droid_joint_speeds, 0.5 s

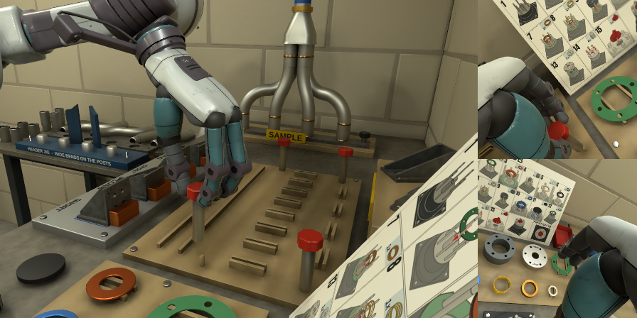R joints 137 34 -72 100 71 -97 63, 775 -60 321, 0 0 -100, 100 -1 0, 119, tips 21 -14 152, 30 130 154, 6 130 155. L joints -35 128 70 100 69 -68 67, 848 284 116, -1 0 -100, -97 -23 1, 20, tips 22 -37 153, 34 -77 155, 9 -77 154. Torso joints 322. Base. Camera 1165 32 295, -66 68 -33, 71 70 2

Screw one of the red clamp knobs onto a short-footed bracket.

[-0.01, 0.00, 0.00, 0.00, 0.00, 0.01, 0.00, 0.00, 0.000, 0.000, 0.000, 0.000, 0.000, 0.000, 0.000, 0.000, 0.000, 0.18, 0.01, 0.04, 0.45, 0.07, -0.85, 1.13, 0.96, 0.000, 0.000, 0.000, 0.000, 0.000, 0.000, 0.000, 0.000, 0.000, 0.002, 0.000, 0.000, 0.000]
